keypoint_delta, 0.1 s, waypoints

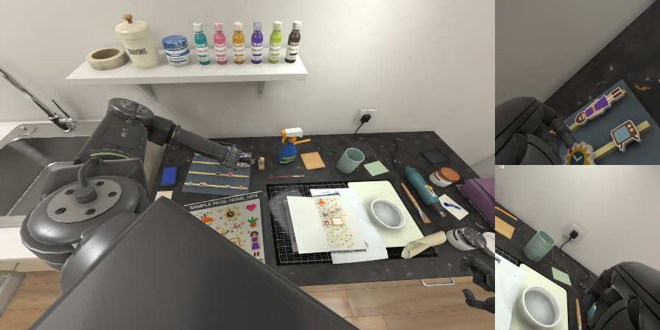R 495 462 7, 7 96 29, 24 -30 92, 22, tips 14 15 90, 14 63 92, 6 37 62, -8 34 55, -18 33 50. L -56 624 451, 0 100 0, 9 0 -100, 16, tips 13 -19 91, 14 -58 92, 5 -38 53, -9 -36 47, -18 -35 43. Base. Head 31 54. Camera 697, 0 81 58, 100 0 0

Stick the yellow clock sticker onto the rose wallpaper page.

R501500500497502495499499504t500500500i500500500m500500500r500500500l500500500 L500500500499500515501500485t500494498i501508497m500500500r500500500l500501500 B504476486 E496497
